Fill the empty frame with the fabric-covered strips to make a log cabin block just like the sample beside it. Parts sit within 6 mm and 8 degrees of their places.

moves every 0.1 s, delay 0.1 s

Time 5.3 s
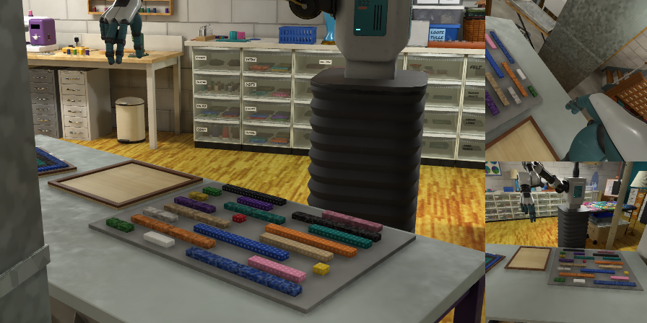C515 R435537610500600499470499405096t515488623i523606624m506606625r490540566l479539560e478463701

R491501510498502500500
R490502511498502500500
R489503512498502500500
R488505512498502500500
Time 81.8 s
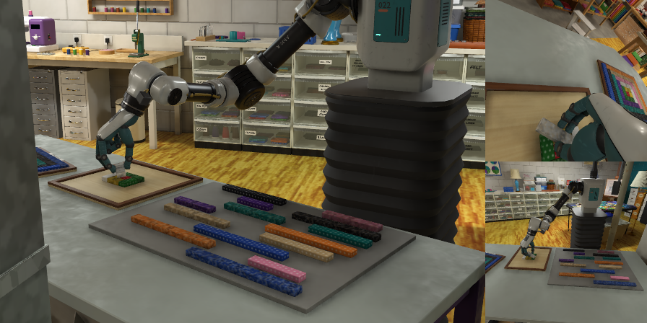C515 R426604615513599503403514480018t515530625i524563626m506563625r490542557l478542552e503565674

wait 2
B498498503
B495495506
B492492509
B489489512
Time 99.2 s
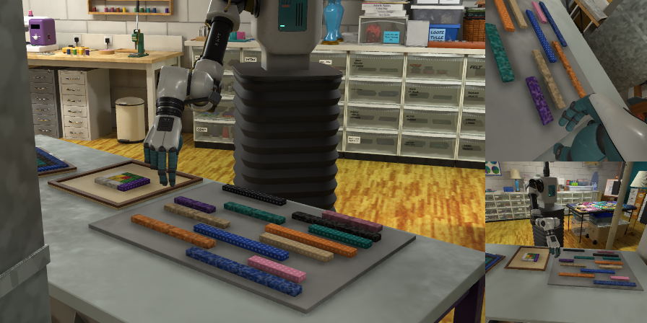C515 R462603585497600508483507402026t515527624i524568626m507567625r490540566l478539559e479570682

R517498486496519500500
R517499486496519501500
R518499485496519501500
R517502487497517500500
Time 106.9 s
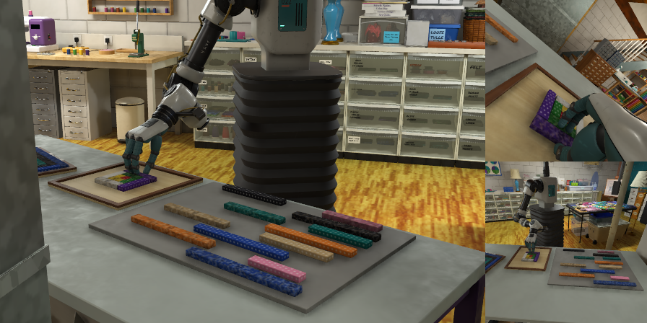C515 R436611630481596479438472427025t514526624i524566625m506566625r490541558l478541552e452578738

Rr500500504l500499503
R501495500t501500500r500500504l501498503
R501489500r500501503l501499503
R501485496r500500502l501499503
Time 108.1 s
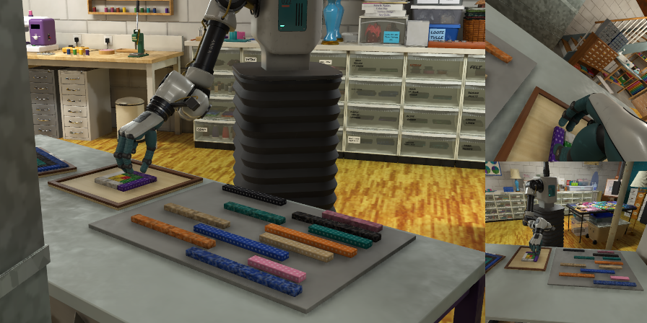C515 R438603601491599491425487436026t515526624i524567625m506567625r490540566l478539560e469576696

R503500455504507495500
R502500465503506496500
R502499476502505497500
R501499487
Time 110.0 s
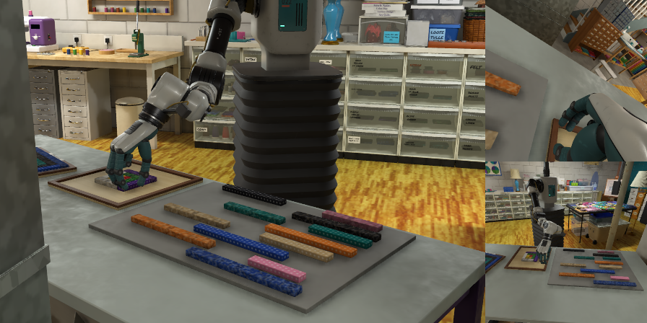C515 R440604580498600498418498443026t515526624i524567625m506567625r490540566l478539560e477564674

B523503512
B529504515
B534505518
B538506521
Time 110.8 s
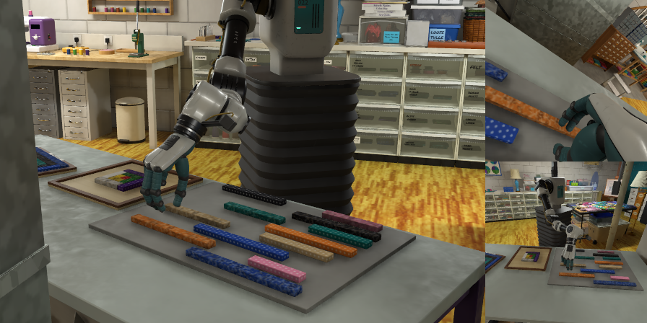C515 R467604544498600498424498435026t515526624i524567625m506567625r490540566l478539560e492564644

B548507527
B548507526
B546507525
B543507523
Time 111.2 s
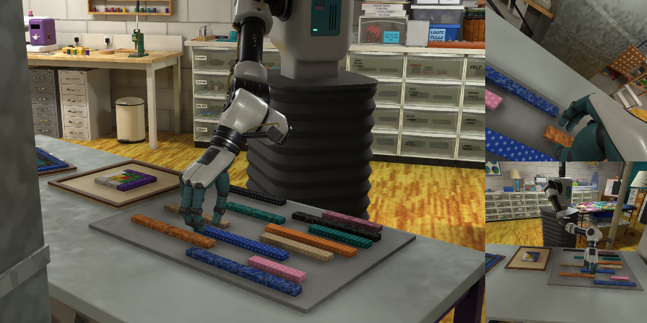C515 R491604517498600498430498429026t515526624i524567625m506567625r490540566l478539560e509564616

B540506522
B536505520
B530504517
B524504514
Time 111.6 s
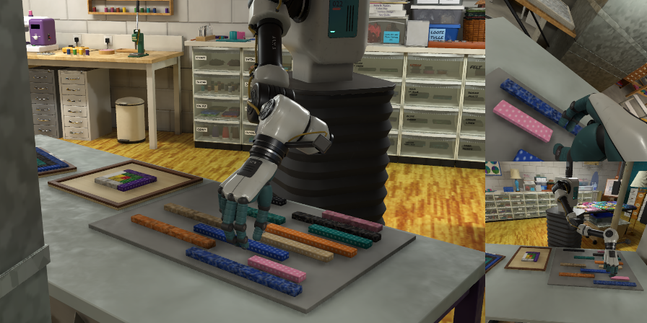C515 R508605500499600498434498425026t515526624i524567625m506567625r490540566l478539560e520564600

B518503510
B512502506
B506500503
hold
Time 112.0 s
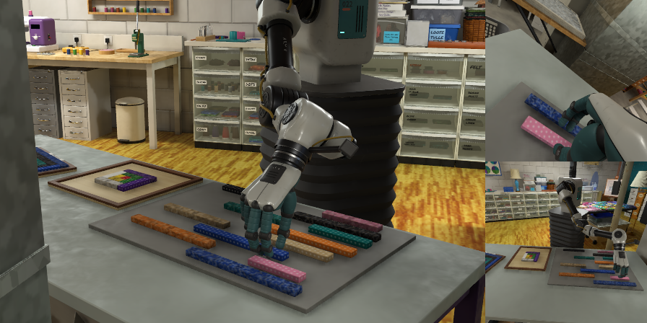C515 R515604494498600498436498423026t515526624i524567625m506567625r490540566l478539560e525564595

hold
hold
hold
hold
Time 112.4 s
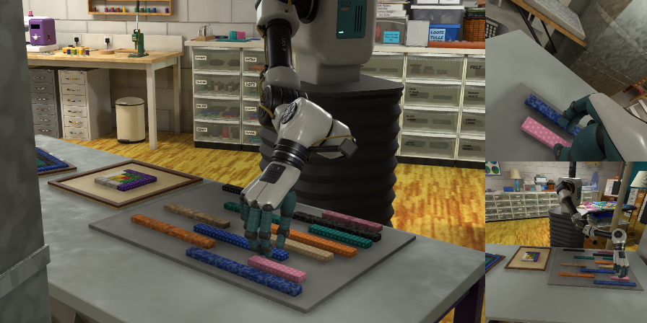C515 R515604494499600498436498423026t515526624i524567625m506567625r490540566l478539560e525564594

R503504499
R505509497
R504512498
R502511500
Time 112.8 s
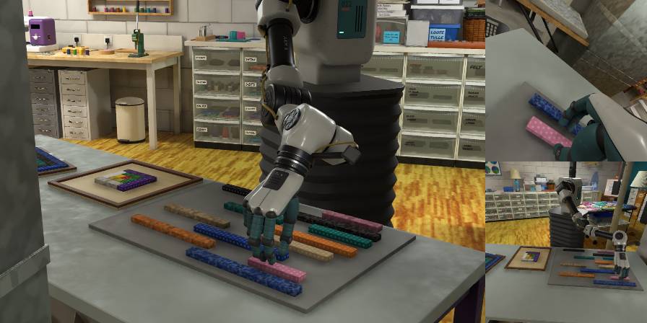C515 R516608493499600498436498423026t515526624i524567625m506567625r490540566l478539560e527563593

R500509502
R500506502
hold
R501499501
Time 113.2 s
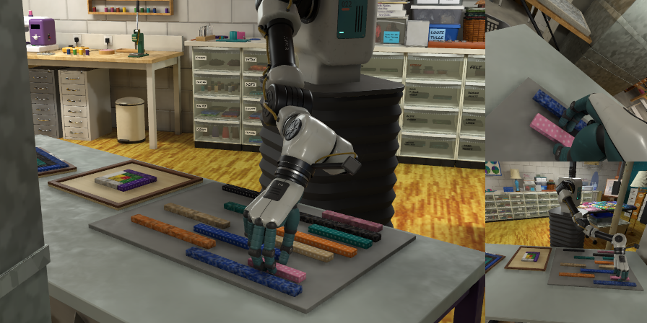C515 R516612493499600498436498423026t515526624i524567625m506567625r490540566l478539560e527563594

hold
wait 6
Rt500505500i500496500m500495500
hold
R500497502i500495500m500495500
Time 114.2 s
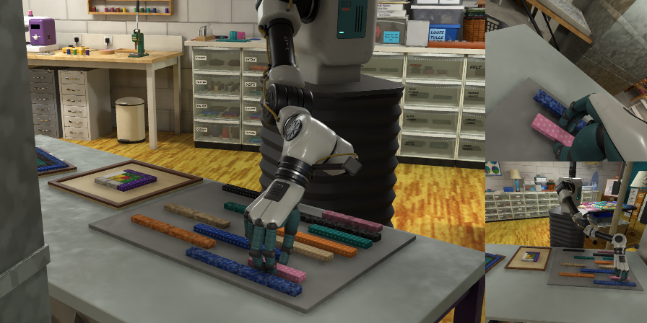C515 R516612493499600498436498423020t515529624i524564625m506564625r490540566l478539560e527563594

Rt500499500i500495500m500499500
Rt500503499i499499500m500498499
Rt501509498i499499499m500497498r500500497l501501498
R501496501
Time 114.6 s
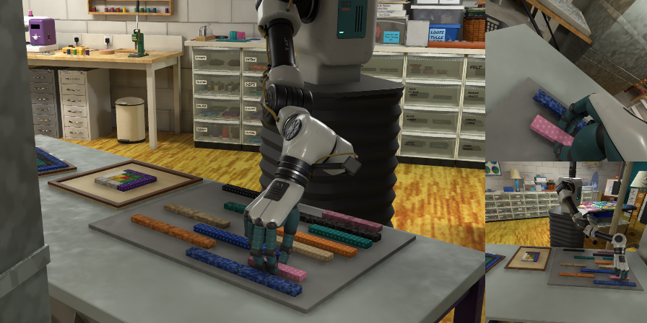C515 R516611493499600498436498423019t515528624i524563626m506563625r490540566l478539560e527563594

R501492501i500497499m500497499r500500497l501500497
R501488501m500496499r500500497l500500497
R500484501t500506498
R497484504500501500500r500500497l500500498
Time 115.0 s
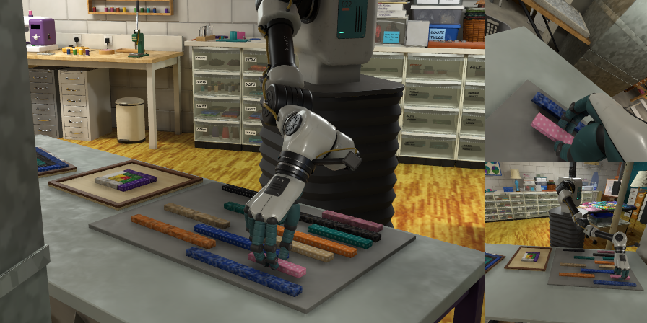C515 R516608493499600498436498423018t515530624i524563625m506563625r490540561l479539556e527563594

R491486508500504499500r500501497l501501498
R482490514501508499500
R472491520501512498500
R465493526502515497500r500501499l500501499
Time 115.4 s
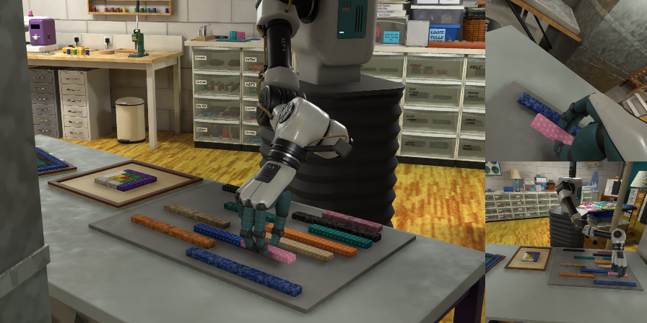C515 R511604496500600499430499429018t515530624i524563625m506563625r490541559l479540554e524564595

R459495529502518497500
R457497530502519497500
R456498531502520497500
R457498531502519497500r500501499l500500499
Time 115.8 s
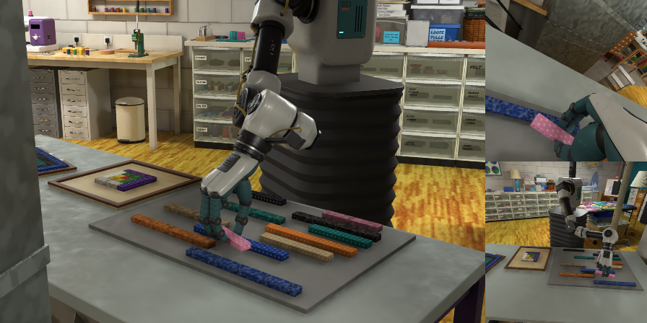C515 R492603510505600501412505452018t515530624i524563625m506563625r490541558l479541553e507568601

R457498532502519497500
R457498532502520497500
R457498531502520497500
R458499529501518497500
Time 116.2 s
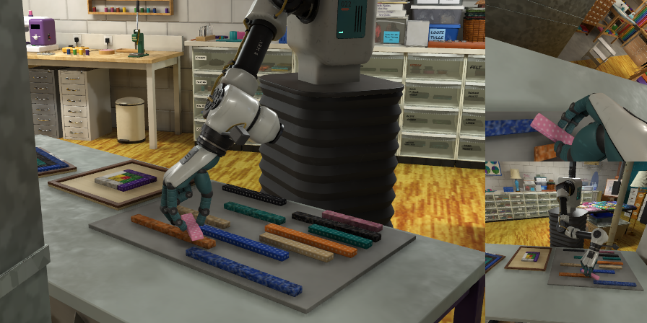C515 R473603522510600501403510479018t515530624i524563625m506563625r490542557l478541552e490565608

R464500526501516497500
R471500522502513498500
R481500515501509499500
R489500509501505499500
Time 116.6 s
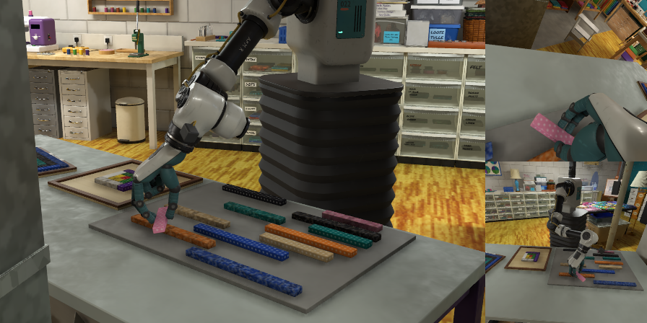C515 R461604531513599500401513498018t515530624i524563625m506563625r490542557l478541552e477560613

hold
hold
R501498501500500501500
hold
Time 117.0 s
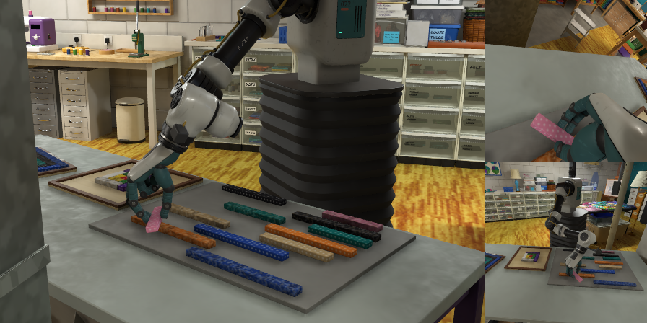C515 R459604532514599500401514500018t515530624i524563625m506563625r490542557l478541552e475559614

R501498501
B500501497
B500502489
B500505477
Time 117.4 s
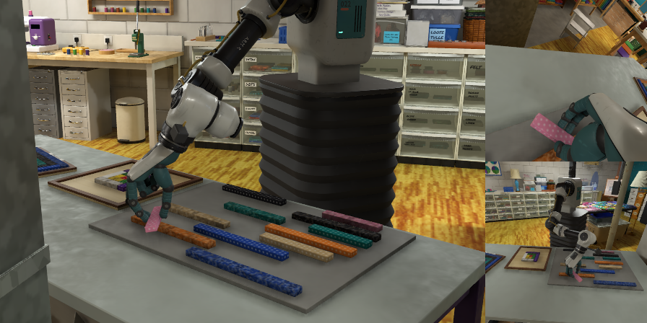C515 R458604533513599500401513501018t515530624i524563625m506563625r490542557l478541552e475559615

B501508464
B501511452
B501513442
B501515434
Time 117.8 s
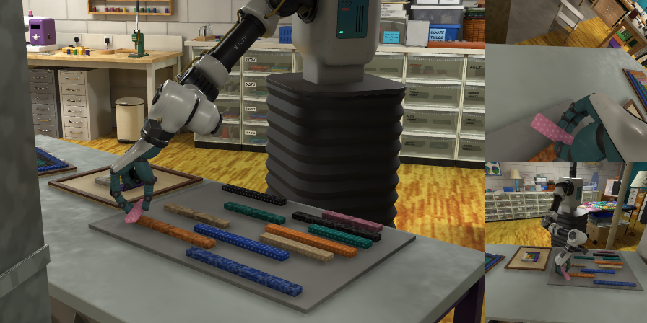C515 R445604549513599498402513514018t515530624i524563625m506563625r490542557l478541552e472559628

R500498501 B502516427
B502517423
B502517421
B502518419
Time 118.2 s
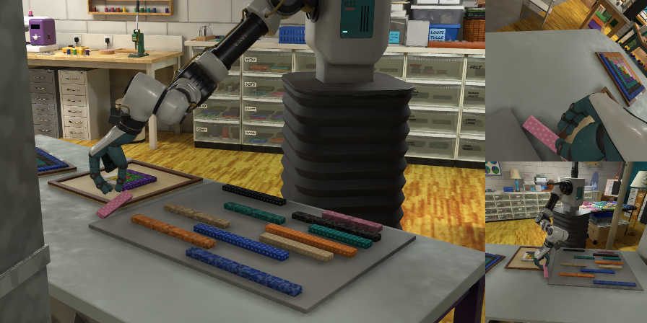C515 R427604581512599496407513535010t516536623i523561625m506560624r490542557l478541552e471559652

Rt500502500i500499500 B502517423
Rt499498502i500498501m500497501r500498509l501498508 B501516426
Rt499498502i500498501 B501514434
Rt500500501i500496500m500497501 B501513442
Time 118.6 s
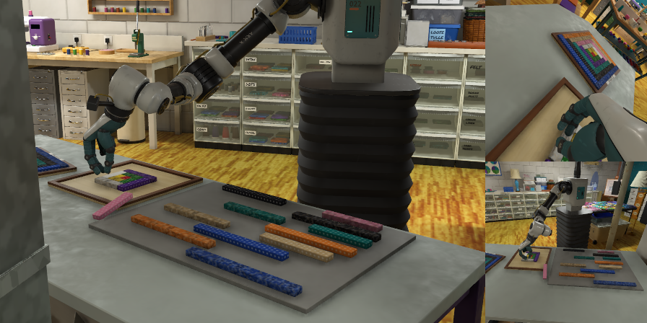C515 R416604615511599493417513554009t515535624i524559626m506557625r490540564l479539558e475559674

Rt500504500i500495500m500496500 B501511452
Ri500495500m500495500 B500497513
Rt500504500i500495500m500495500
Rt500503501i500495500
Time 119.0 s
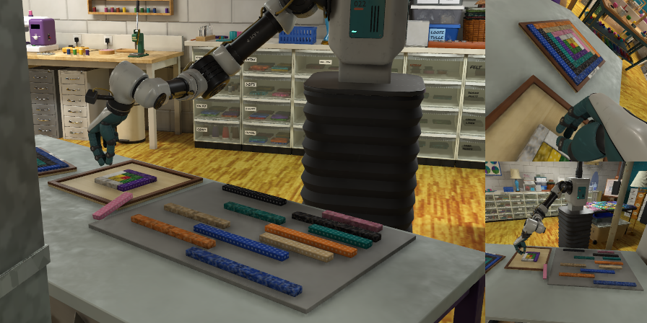C515 R417603617511599492418513555000t515538624i524553626m506552625r490540566l479539560e475559675

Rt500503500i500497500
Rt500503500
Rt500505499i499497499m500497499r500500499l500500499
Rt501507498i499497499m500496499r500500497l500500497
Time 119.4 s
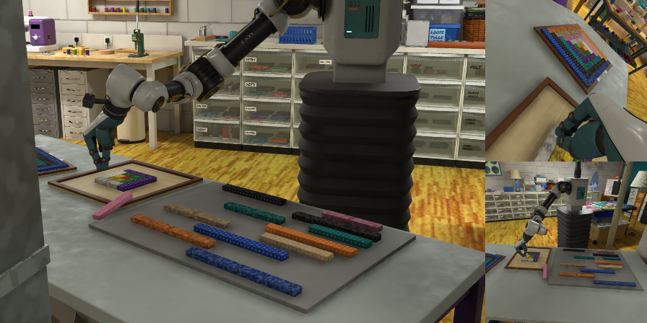C515 R416604617511599493418513556000t515540625i523549625m506551625r490540566l479539560e475559676

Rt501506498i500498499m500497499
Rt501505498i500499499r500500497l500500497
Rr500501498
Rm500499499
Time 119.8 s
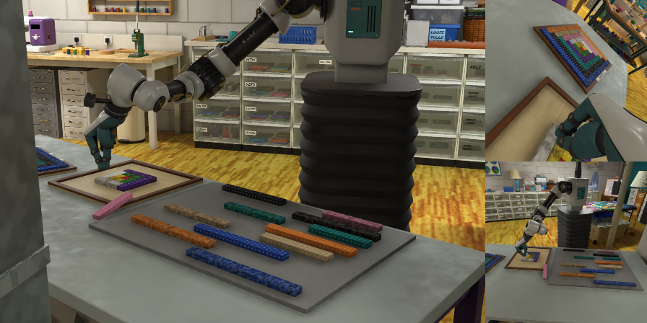C515 R416604617511599493418513556000t515540625i523548625m507550625r490540562l479539556e475559676

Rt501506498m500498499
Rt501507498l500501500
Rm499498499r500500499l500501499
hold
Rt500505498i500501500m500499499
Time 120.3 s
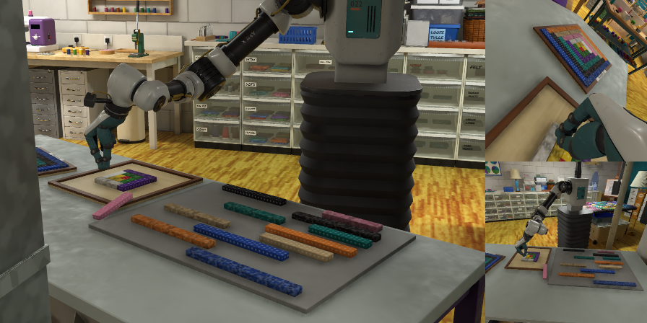C515 R416604617511599493418513556000t514540624i523548625m506550625r490541561l479540555e475559676

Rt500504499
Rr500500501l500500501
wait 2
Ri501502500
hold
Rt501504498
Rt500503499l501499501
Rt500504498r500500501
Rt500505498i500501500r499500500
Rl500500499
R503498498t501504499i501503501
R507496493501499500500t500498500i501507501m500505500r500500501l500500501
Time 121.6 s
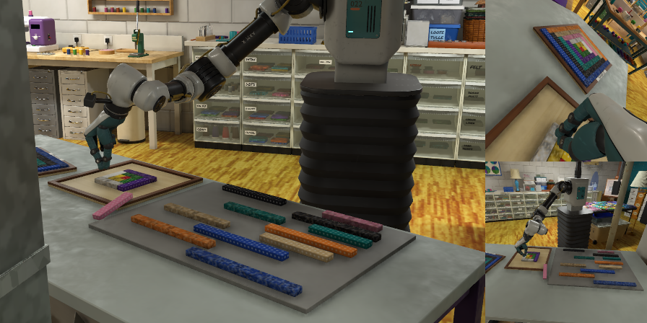C515 R416604617511599493418513556000t514540624i523548625m507550625r490541562l479539556e476560676

R512496485502497501500t500490500i502515501m500512500r500500502
R518496475503496501500t500486500i501517501m500513501r500499503l501499502
R523497467504495501500i500515499m500513500r500500502l500500502
R528497461505493501500t501494500i499508499m500507500r500500502
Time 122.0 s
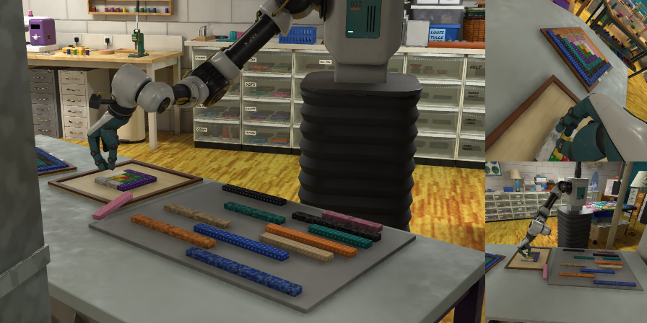C515 R421603610510599496416511553017t514530624i525562626m507562625r490540564l479539558e483565664

R530498459505493502500l500500501
R530498458505493502500
R529498458505493502500
R530498458505493502500
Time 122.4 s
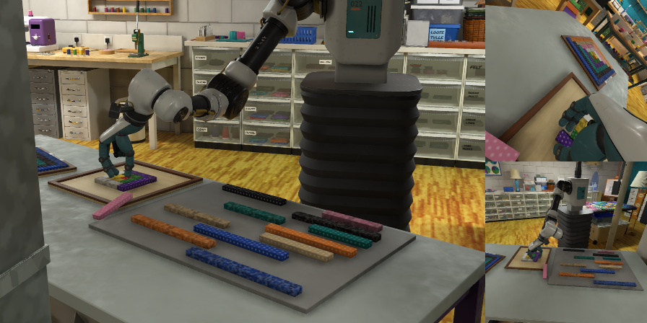C515 R433603593508600505411505544026t515526624i524567625m507567625r490541566l478539559e496567645

R530499459505493502500
R530499459504493501500
R528499461504493501500
R525500465504494501500
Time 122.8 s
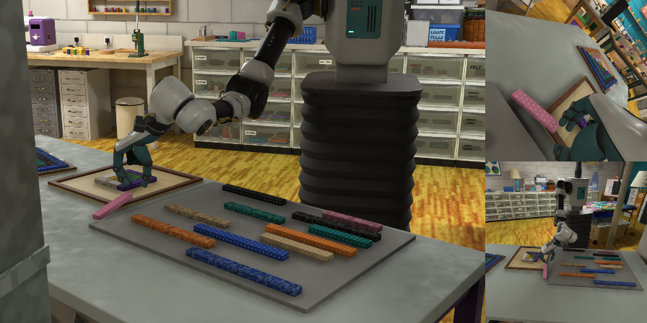C515 R445603575506599513406501535026t515526624i524567625m507567625r490540566l478539559e508562628

R521501472503495501500
R516501481502496501500
R510500489
R505499495
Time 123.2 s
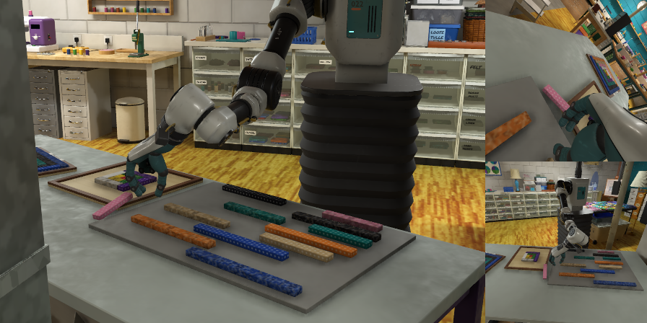C515 R453604564503598518404498529026t515526624i524567625m507567625r490540566l478539559e513556620

hold
hold
hold
B502501498
